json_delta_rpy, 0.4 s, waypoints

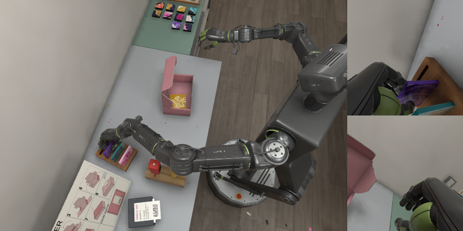R 580 -148 1077, 47 18 -86, 81 31 50, 23, tips 15 28 125, 21 66 125, 4 66 125, -13 66 121, -27 68 109. L 635 540 936, -11 53 -84, -98 -19 0, 14, tips 15 -31 124, 21 -60 125, 4 -61 125, -12 -60 122, -27 -63 109. Base. Camera 166 612 2025, 27 -33 -90, -78 -62 -1

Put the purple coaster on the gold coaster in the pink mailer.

{"right": {"position": {"x": -0.2, "y": 0.0, "z": 0.1}, "thumb": {"thumb_x": 0.2, "thumb_y": 0.3, "thumb_z": 0.1}, "index": {"index_x": 0.0, "index_y": 0.6, "index_z": 0.4}, "middle": {"middle_x": 0.0, "middle_y": 0.1, "middle_z": 0.0}, "little": {"little_x": 0.1, "little_y": -0.1, "little_z": 0.0}}, "left": {"position": {"x": 0.0, "y": -0.1, "z": 0.1}, "grip": 0.03, "thumb": {"thumb_x": -0.4, "thumb_y": -5.4, "thumb_z": 0.0}, "index": {"index_x": 0.0, "index_y": 6.3, "index_z": 0.0}, "middle": {"middle_x": 0.0, "middle_y": 8.0, "middle_z": 0.0}, "ring": {"ring_x": 0.0, "ring_y": 8.0, "ring_z": 0.0}, "little": {"little_x": 0.0, "little_y": 8.1, "little_z": 0.0}}, "base": {"forward": 0.1, "left": 0.0, "turn_left": 0.0}}
